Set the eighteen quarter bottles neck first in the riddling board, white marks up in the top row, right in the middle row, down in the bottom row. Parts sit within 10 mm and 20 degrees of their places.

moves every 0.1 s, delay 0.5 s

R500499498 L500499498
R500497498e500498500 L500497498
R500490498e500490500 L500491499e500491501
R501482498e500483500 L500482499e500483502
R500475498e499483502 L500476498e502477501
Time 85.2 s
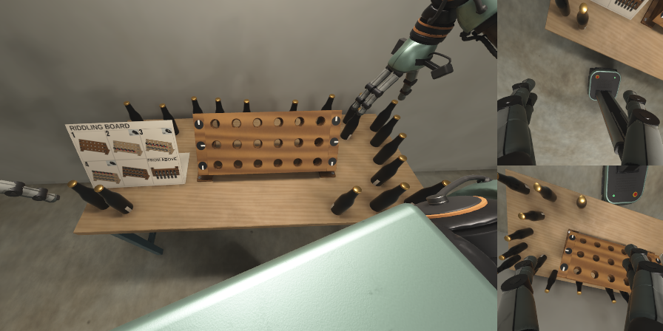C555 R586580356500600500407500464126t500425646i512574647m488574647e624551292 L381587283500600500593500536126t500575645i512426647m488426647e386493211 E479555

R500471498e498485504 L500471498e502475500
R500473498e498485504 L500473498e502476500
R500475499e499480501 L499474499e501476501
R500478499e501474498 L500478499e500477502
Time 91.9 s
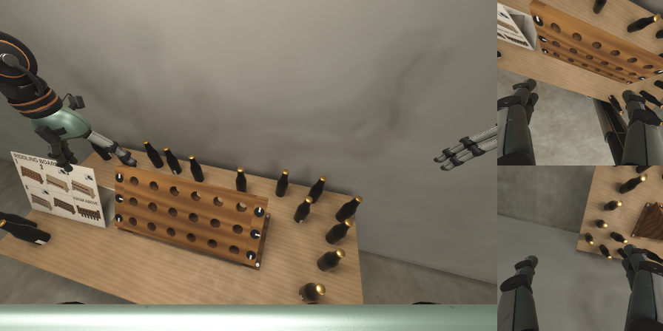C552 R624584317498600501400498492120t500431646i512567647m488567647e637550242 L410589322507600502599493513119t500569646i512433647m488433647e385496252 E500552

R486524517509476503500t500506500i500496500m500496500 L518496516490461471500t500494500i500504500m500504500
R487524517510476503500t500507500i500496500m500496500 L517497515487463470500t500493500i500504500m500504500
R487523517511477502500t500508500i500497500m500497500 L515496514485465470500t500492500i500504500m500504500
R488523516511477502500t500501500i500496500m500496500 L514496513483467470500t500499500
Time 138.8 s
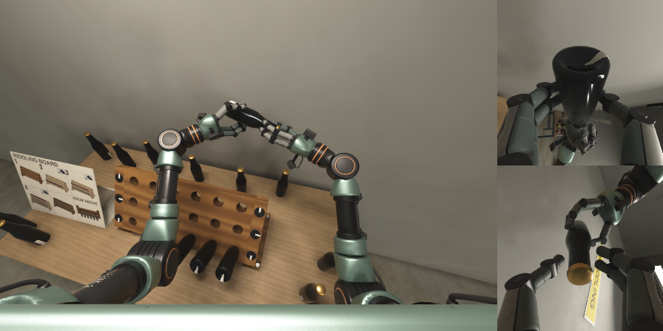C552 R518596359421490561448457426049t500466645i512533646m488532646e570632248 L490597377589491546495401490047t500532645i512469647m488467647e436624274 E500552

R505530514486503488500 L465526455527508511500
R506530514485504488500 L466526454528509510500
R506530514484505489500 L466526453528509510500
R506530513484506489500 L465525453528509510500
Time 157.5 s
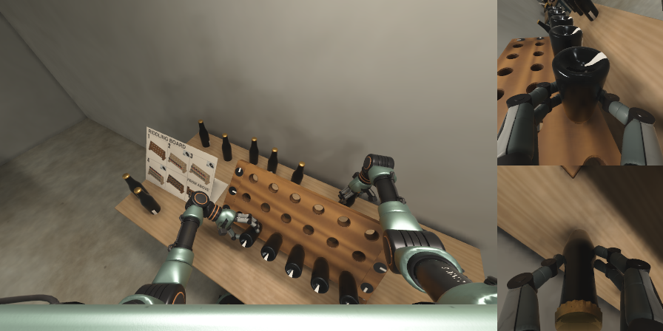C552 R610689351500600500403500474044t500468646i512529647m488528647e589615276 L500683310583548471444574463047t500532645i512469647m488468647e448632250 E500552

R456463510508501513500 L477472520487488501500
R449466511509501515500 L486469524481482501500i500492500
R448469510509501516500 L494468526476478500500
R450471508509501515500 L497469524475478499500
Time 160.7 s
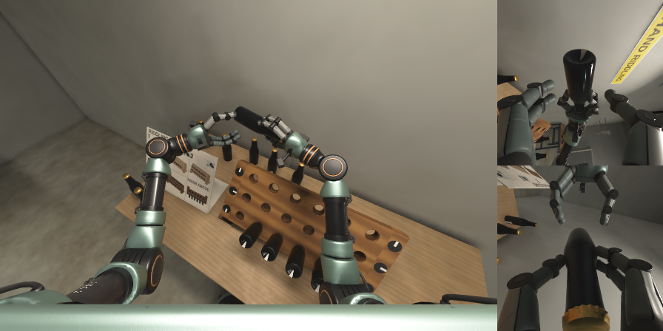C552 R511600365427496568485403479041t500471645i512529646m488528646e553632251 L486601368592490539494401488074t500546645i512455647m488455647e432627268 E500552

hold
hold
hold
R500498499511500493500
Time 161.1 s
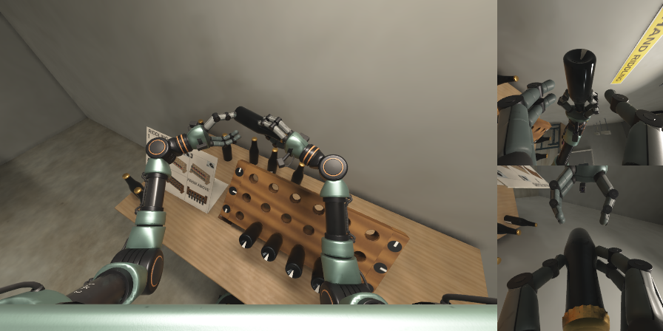C552 R511600365427496568485403479041t500471645i512529646m488528646e553632251 L486601368592490539494401488074t500546645i512455647m488455647e433627268 E500552

R499498499521501485500 L501500498500501500500
R499498499525501482500 L510499502
R500499499525501482500 L520497507
R501499499525502482500 L527496511
R501499499525502482500 L527497511499500500500t500496500i500504500m500504500
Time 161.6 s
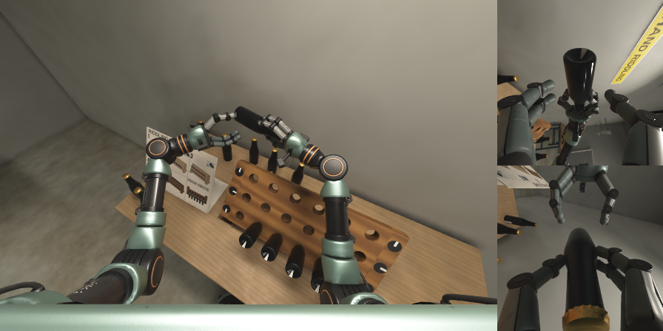C552 R511600365426496568484404478041t500471645i512529646m488528646e553632251 L486601368592490539494401488074t500546645i512455647m488455647e433627268 E500552

R501499499525503482500 L521497508t500488500i500512500m500512500
R501499499524503483500 L513498504t500488500
R499499498515502489500 L506498501t500488500i500512500m500512500
R499498498 L503498500t500488500i500512500m500512500
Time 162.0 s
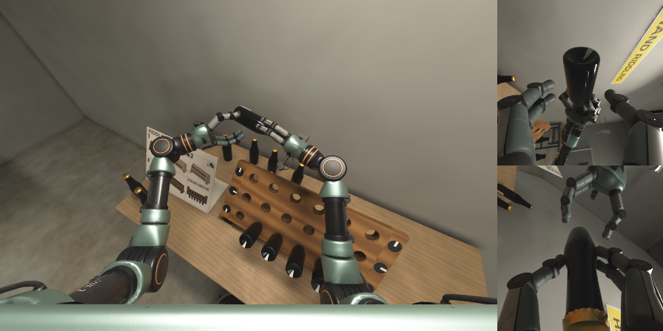C552 R511600365426492567457429444041t500471645i512529646m488528646e553632251 L493601371592490538494401488074t500546645i512455647m488455647e439625271 E500552

R499497498501500500500 Lt500498500i500508500m500501500
Lt500488497i500508498m500509498
Lt500474492i500517495m500519495
R499499498t500524492i500479494m500481494 Lt500465486i500524492m500526492
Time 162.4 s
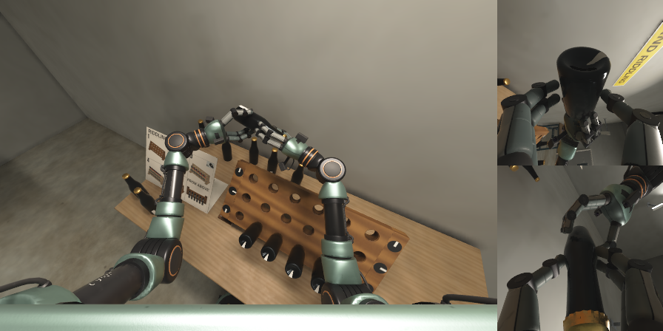C552 R511601365426488566443459429041t500471645i512529646m488528646e553632251 L499601374592490538494401489053t500536646i512465647m488465647e444624273 E500552

R500499497t500509498i500493498m500493498
R503498495t500499500i500501500m500501500 L500499499t500465486i500526491m500528491
R511498489t500498500i500502500m500502500 L495498503t500466487
R520500481500499500500t500498500i500504500m500504500 L489498508i500527491
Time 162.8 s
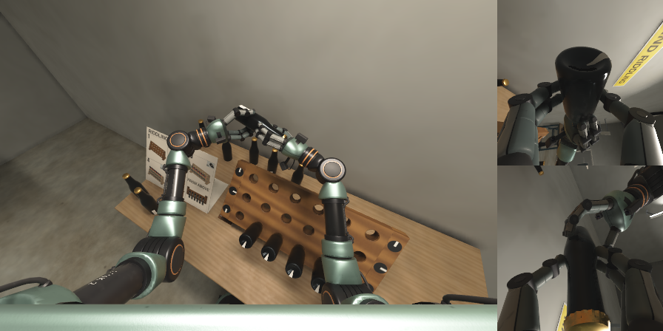C552 R511601365426488566442461428041t500471645i512529646m488528646e553633251 L499601374592490538494401489048t500534646i512469647m488468647e444624274 E500552

R529505474499499498500t500496500i500505500m500507500 L482498511504500502500
R533507473497499497500t500487500i500513500m500514500 L479503509508501505500
R528515486493498494500t500487500i500512500m500514500 L480513495517504510500
R518523504490498491500i500510500 L485522479525507515500
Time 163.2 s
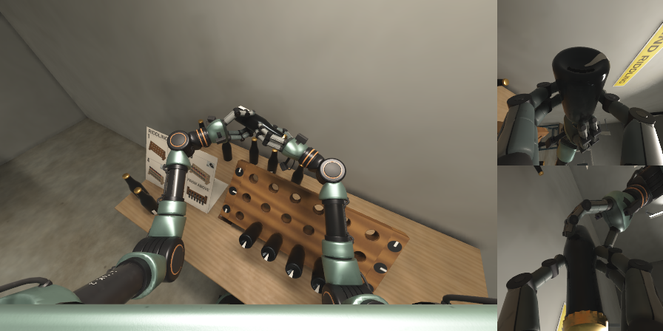C552 R512600365426488566442461428043t500469645i512530646m488527646e556633249 L500601374592490538494401489046t500532645i512468647m488467647e444623274 E500552

R513527516489498488500m500505500 L487527471529509517500
R511529520489499486500 L489527468530510516500
R512529521489500486500 L491527466531511514500
R512529520488501486500 L492527464531512513500
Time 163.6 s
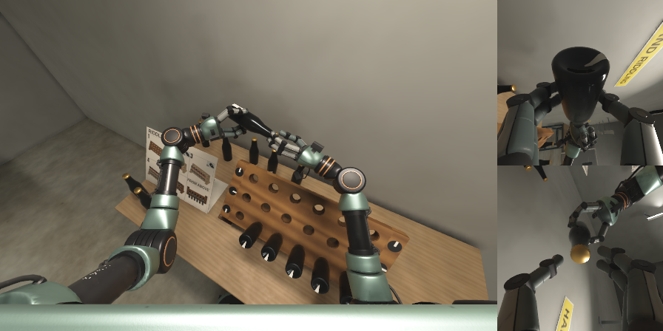C552 R524603355425493565442461429059t500461645i512538647m488537646e575632241 L492603378593492536499402481046t500531645i512468647m488467647e436621278 E500552

R514529521486503486500 L492528462532513513500
R514529520485504487500 L492527462531514511500
R515529520485504487500 L491528462531516510500
R515528520484505487500 L491528462531517509500
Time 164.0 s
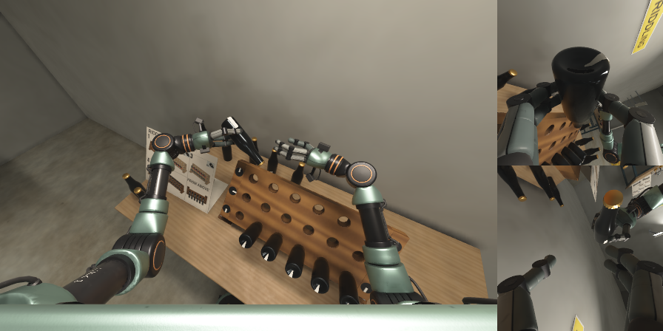C552 R530616362424517563436461433073t500455645i512545646m488544646e579629250 L487615366597503522516421441046t500531645i512468647m488467647e431624273 E500552

R516528519483507487500 L491528461531517508500
R517527517482508487500 L490529460531518506500
R518526515482508487500 L490528460531519505500
R518525513483509486500 L490529460531520504500
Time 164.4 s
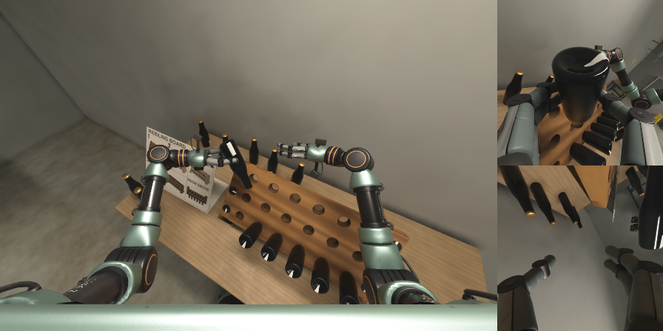C552 R536630371432543559427461444073t500455645i512545646m488544646e576627262 L483628351599514507512458410046t500531645i512468647m488467647e428627266 E500552

R518525511483511485500 L490529460530521502500
R518523510483512485500 L490530461530521501500
R518520507484511484500 L491530465530520501500
R517518504486511484500 L492530469530520500500
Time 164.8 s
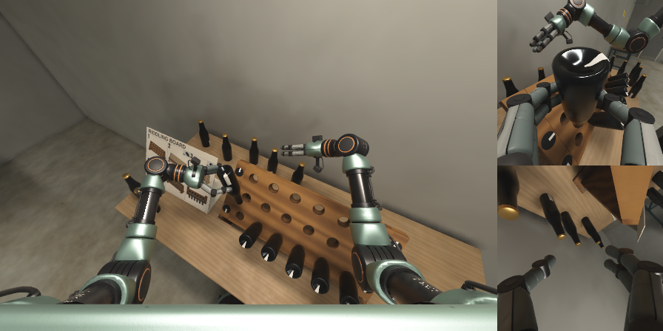C552 R543642380447568551415464461073t500455645i512545646m488544646e572622274 L479641334596525491490503401046t500531645i512468647m488467647e425629258 E500552

R515515502488510485500 L494528475528518500500
R513512500490508486500 L496524481524515500500
R510507499493505489500 L498518487519512500500
R507505499496503492500 L499513491514509499500
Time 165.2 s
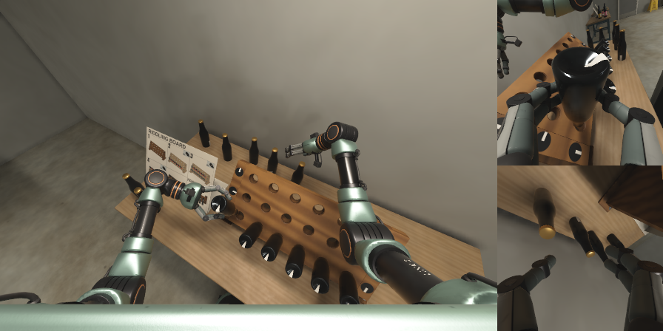C552 R552654384470588537405475483073t500455645i512545646m488544646e565616285 L475654318591535477462543418046t500531645i512469647m488467647e424631250 E500552

R503502499498502496500 L500507495508505499500
hold
hold
R501499498
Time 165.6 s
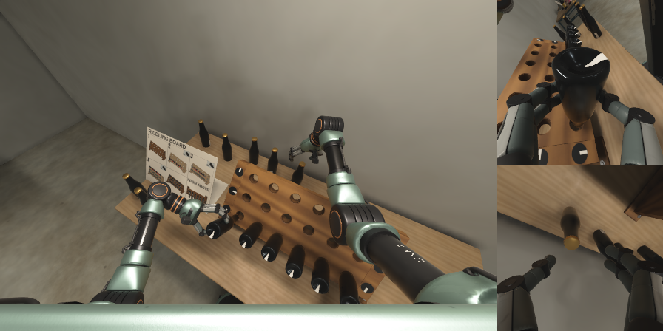C552 R558661385494597524400494498073t500455645i512545646m488544646e560610292 L473667308584546471446569451046t500532645i512469647m488467647e426632245 E500552

hold
hold
L500497499
L500497500
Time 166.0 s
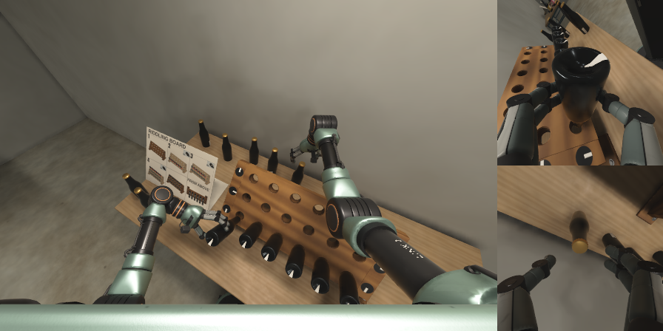C552 R559662385499598521400499500073t500455645i512545646m488544646e559609293 L473670306583548470444573462046t500532645i512469647m488467647e426633244 E500552

R501499498
hold
hold
hold
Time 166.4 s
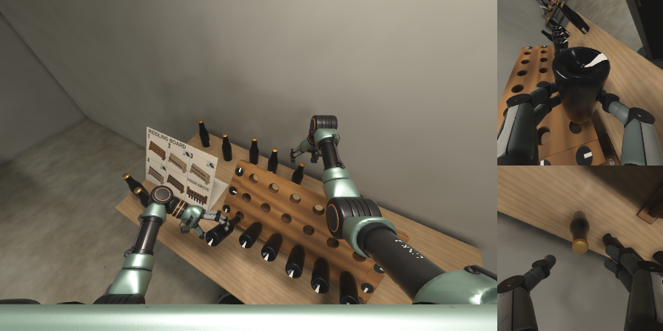C552 R560662385499598521400499500073t500455645i512545646m488544646e559609293 L473670307583548470444573462046t500532645i512469647m488467647e426633245 E500552

R499509498 L503501502502499500500
R499521498 L506505505503498501500
R499531497 L508510509
R500536498500500499500 L510513514501499500500
R501538499 L511516518
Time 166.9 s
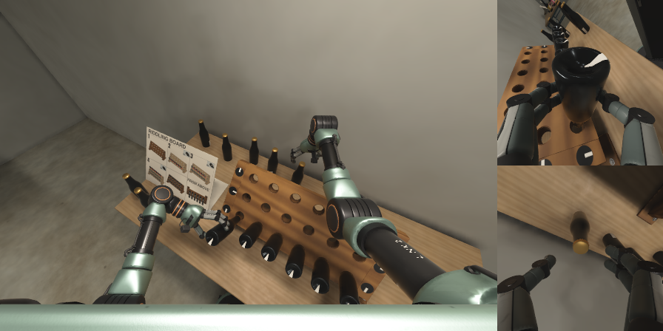C552 R560662385499598521400499500073t500455645i512545646m488544646e559609293 L473670307583548470444573462046t500532645i512469647m488467647e426633245 E500552

R501537499t500505500i500496500m500495500 L511518520
R501528498t500513500i500488500m500488500 L510516518
R500519498i500488500m500488500 L509513514
R500510498t500512500i500488500m500488500 L506508509
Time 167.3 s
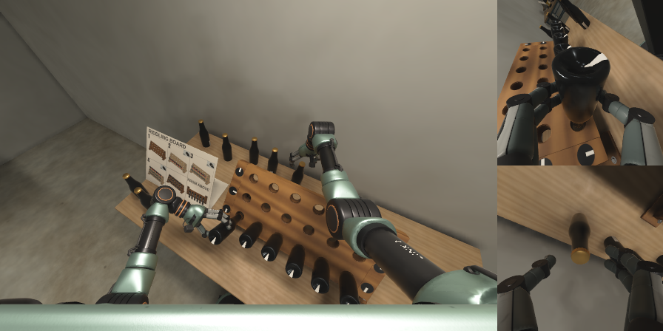C552 R560672385499598521400499500073t500455645i512545646m488544646e559609293 L475673310583549473444574462046t500532645i512469647m488467647e430633248 E500552

R500505497t500511500i500488500m500488500 L503504505
R500501497t500510500i500492500m500489500 L501501502
Rt500510497i500491498m500494498 L501499500t500475492i500521494m500522494
Rt500523492i500482495m500486496 L499498500t500491498i500507499m500508499
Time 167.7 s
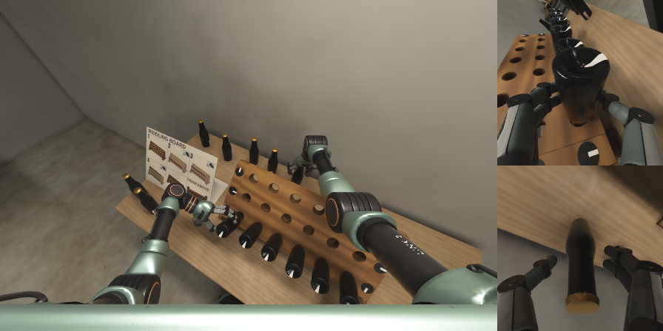C552 R560687385500598520400500500059t500462645i512539647m488538646e559605296 L480681318583549473444574462046t500532645i512469647m488467647e434631257 E500552

R500499498t500532486i500474492m500479492 L498497501t500501500i500499500m500499500
R500493498500499500500 L494495502t500502500i500498500m500498500
R499485498t500533486i500471491m500476492 L489492503t500502500i500496500m500496500
R495471500501503504500 L478485506t500502500i500495500m500495500
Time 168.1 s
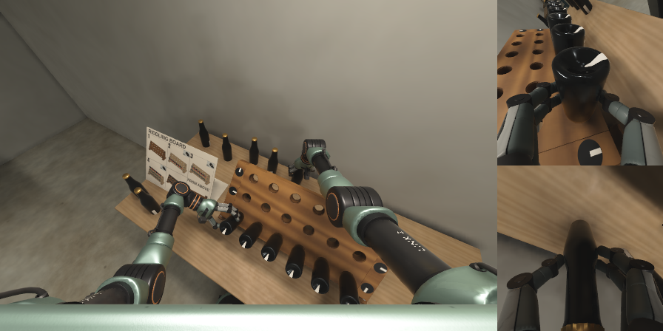C552 R560689385500598521400500500044t500469646i512532647m488528647e559603298 L481683321583549473444574462046t500532645i512469647m488467647e435630261 E500552

R487461501502506511500t500532487 L470478510499497500500t500510500i500488500m500489500
R476454501504509519500 L474471518492488501500
R468452501504511525500 L485466525484479502500
R466455501504510526500 L495464527480475501500t500503500i500497500
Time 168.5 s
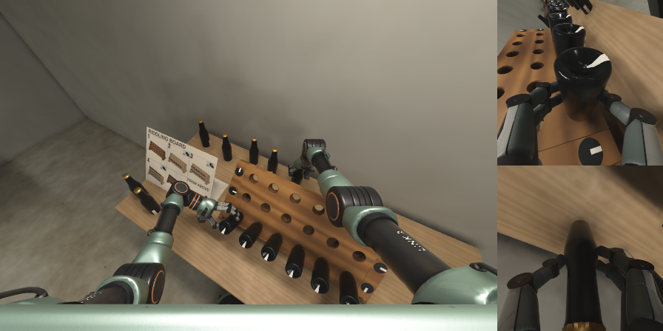C552 R559688384500598520400500500042t500471645i512532647m488528646e558605296 L480682321583549473444574462052t500536645i512467647m488466647e433630260 E500552

R469461501504508524500 L502466525478474499500
R471464500504506523500 L506466524476473497500
R472466499504505521500 L507467522476474495500
R473467498504505520500 L507468520476475493500
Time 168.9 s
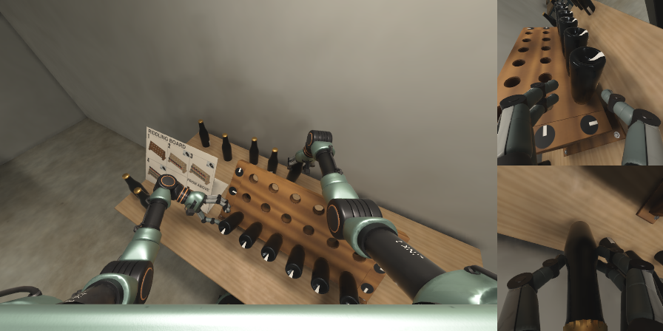C552 R552672386483595525402480510041t500471645i512532647m488527646e561611290 L470672328585548479448570450071t500545645i512456647m488457647e425628262 E500552

R474467498504505520500 L507468520476476491500
R476467497504504519500 L506468519476477489500
R476467497504504519500 L506468518475477488500
R477468496503504519500 L506469517475479487500
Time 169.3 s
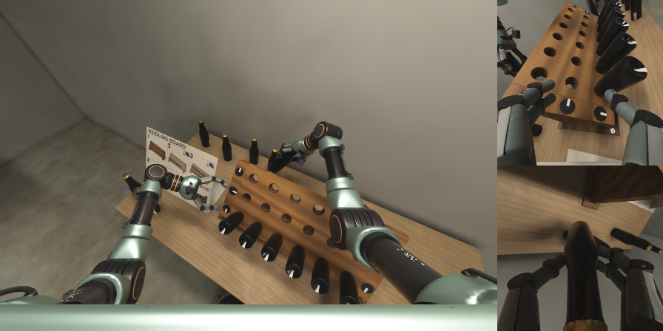C552 R538656386455583533416448518041t500471645i512531647m488527646e562615287 L471658340590543498475548416074t500546645i512455647m488455647e422628261 E500552

R478467495503504519500 L506468516476480485500
R479467494503503519500 L505467516476480483500
R480467493502503518500 L505468515476482481500
R480467492501503519500 L504468515476483479500
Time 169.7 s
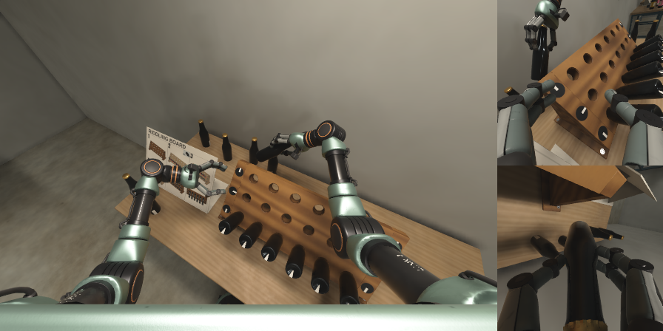C552 R527643386437566541435426520041t500471645i512531647m488527646e562618283 L473644349593533516512515402074t500546645i512455647m488455647e422628260 E500552

R481468492501503519500 L503468514476484478500
R482467491501502520500 L503467513476485477500
R484468491500502519500 L502468512478487476500
R484467490499502520500 L501467512479488474500
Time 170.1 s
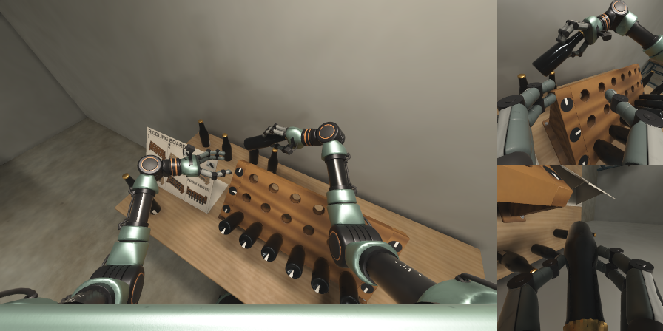C552 R517629385425546547459411520041t500471645i512531647m488527646e560621279 L476631357592522534538474411074t500546645i512455647m488455647e423629258 E500552

R485468490499502520500 L501467511480489474500
R487470490499501519500 L500469509483491475500
R489473490498500517500 L500472508485493477500
R491478492498500514500 L500477506489495482500
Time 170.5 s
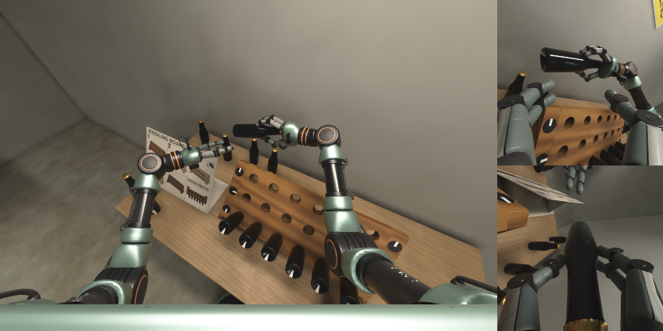C552 R509616382417524551485403520041t500471645i512531647m488527646e557623275 L477617364587507549541434437074t500546645i512455647m488455647e426630258 E500552

R494484494499500510500 L500482504493496487500
R497491496500500505500 L500490501497498493500
L500496499499499497500
R500498498500500501500
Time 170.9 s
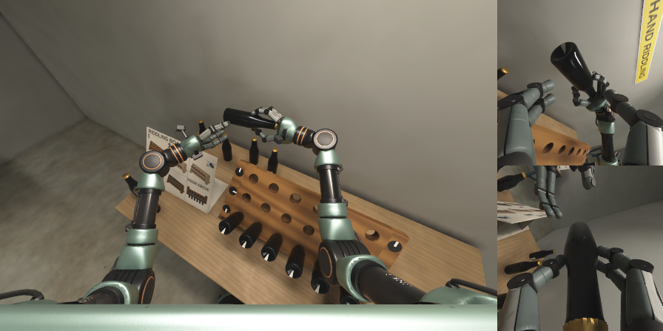C552 R502602378415500552514404524041t500471645i512531647m488527646e553625271 L477602370578490562515407466074t500546645i512455647m488455647e430631257 E500552

hold
hold
R500498498501500501500
hold
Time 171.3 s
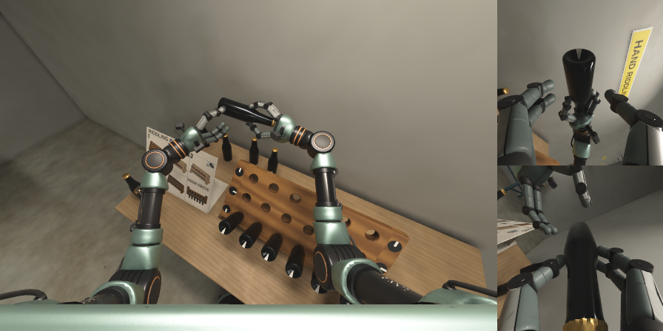C552 R501598377415493552523406525041t500471645i512531647m488527646e551626270 L476598372574485566504404473074t500546645i512455647m488455647e433631257 E500552

hold
hold
L500499498 B498498497
B491493487
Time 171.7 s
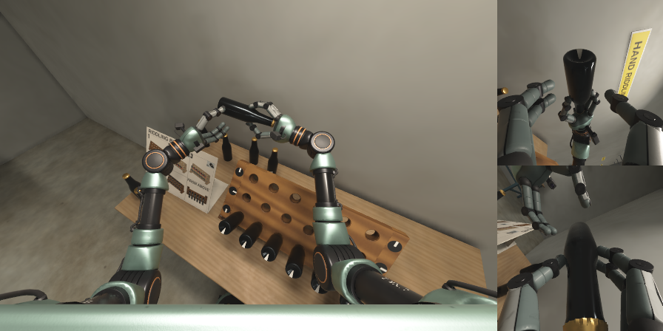C552 R501598377415493552523406525041t500471645i512531647m488527646e551626270 L476598372574485566504404473074t500546645i512455647m488455647e433631257 E500552

L502499497 B480485472
B469477457
B460471445
R508495493 B454467436
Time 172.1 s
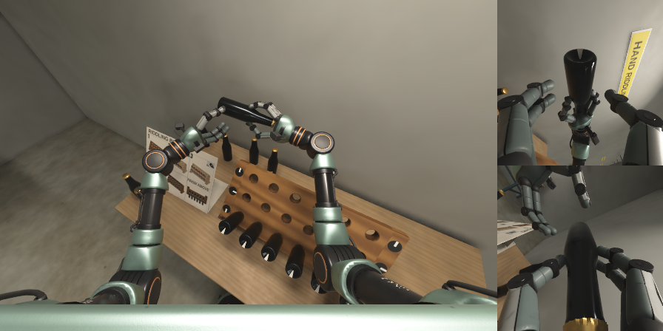C552 R501598377415493552523406525041t500471645i512531647m488527646e551626270 L476598372574485566504404473074t500546645i512455647m488455647e433631257 E500552

B448464428
L499498498 B447464426
B448464427
B449465429
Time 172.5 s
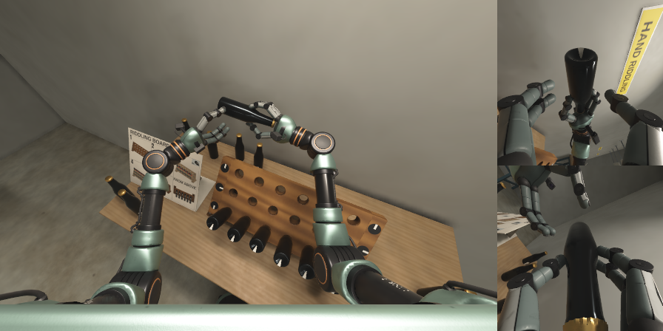C552 R501598376415493552523406525041t500471645i512531647m488527646e552626268 L477598371574485566504404473074t500546645i512455647m488455647e434631255 E500552

B455469437
B462473446
B471479458
B480485471
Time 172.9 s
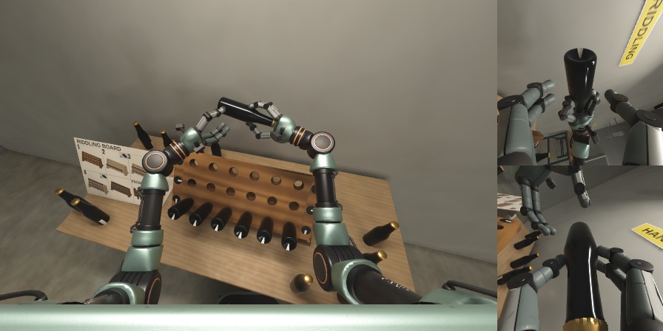C552 R501598377415492552523406525041t500471645i512531647m488527646e550626270 L476598371574485566504404473074t500546645i512455647m488455647e432631256 E500552

B491493486
hold
hold
hold
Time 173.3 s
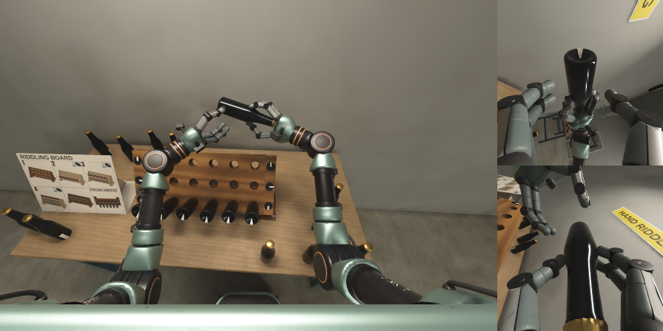C552 R500597378415492552524406524041t500471645i512531647m488527646e549626272 L476598372574485566505404472074t500546645i512455647m488455647e431631259 E500552

hold
hold
hold
hold
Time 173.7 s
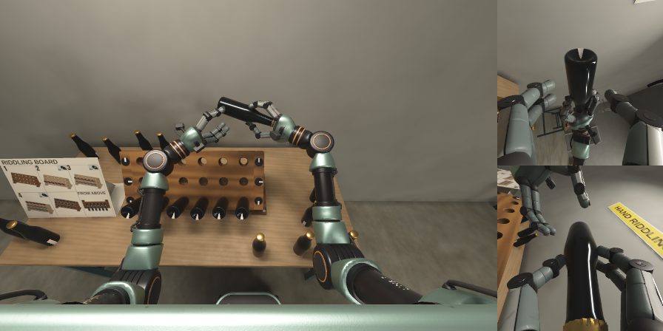C552 R500598378415493552523406525041t500471645i512531647m488527646e551625271 L476598372574485566504404473074t500546645i512455647m488455647e433631257 E500552

hold
hold
hold
R500498498495498504500 L509497504
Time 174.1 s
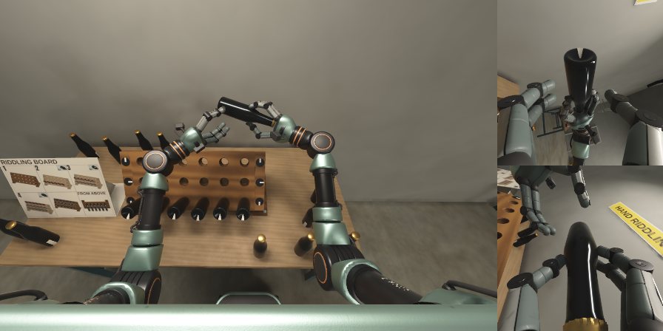C552 R501598377415492552524406524041t500471645i512531647m488527646e551626270 L476598372574485566504404473074t500546645i512455647m488455647e432631257 E500552

R500499499489497507500 L518495511
R501500501486496509500 L523494517
R501500501487496508500 L522495519t500496500i500504500m500504500
R501499500493498505500 L516496514t500488500i500512500m500512500
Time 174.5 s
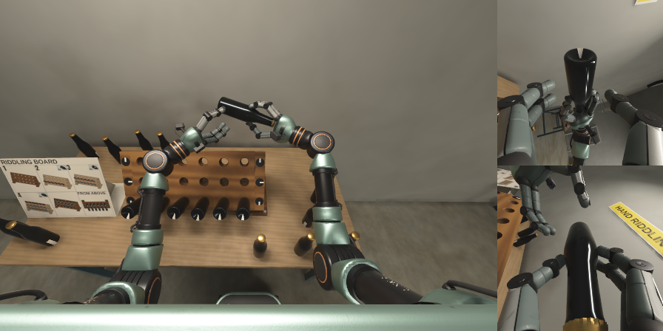C552 R501598377415493552523406525041t500471645i512531647m488527646e551626270 L476598372574485566504404473074t500546645i512455647m488455647e433631257 E500552

R500498498498499502500 L510496508t500488500
L505496503t500488500i500512500m500512500
L503497501t500488500i500512500m500512500
Lt500495500i500509500m500501500
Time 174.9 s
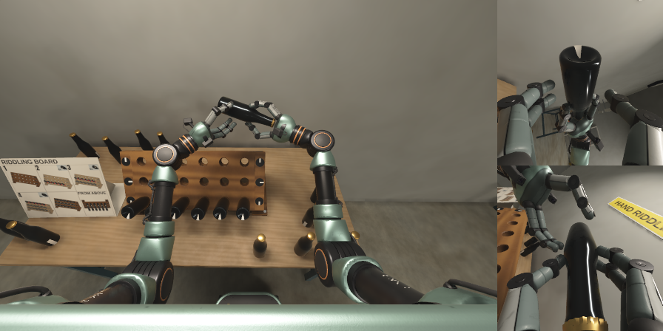C552 R500598378413493549531415542041t500471645i512531647m488527646e552625272 L484597379574485566504404473073t500546645i512455647m488455647e441629264 E500552

R499498499500500501500 Lt500488497i500509498m500509498
Lt500475492i500518495m500518495
R499499498500500500500t500525492i500478494m500482495 Lt500466486i500526491m500527492
R501499497t500509498i500492499m500494499
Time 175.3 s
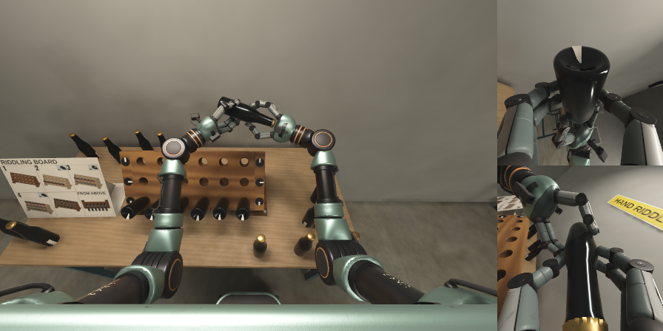C552 R501598378413493549532416544041t500471645i512531647m488527646e552625272 L488596382574485566504404473050t500534646i512467647m488467647e444627267 E500552

R504499496t500499500i500501500m500501500 L499498498t500466486i500528491m500528491
R512500493t500498500i500502500m500502500 L494497500500500499500
R523502489t500498500i500504500m500503500 L488496503500500500500t500467487
R535507485500500498500t500496500i500505500m500505500 L481495506501501502500
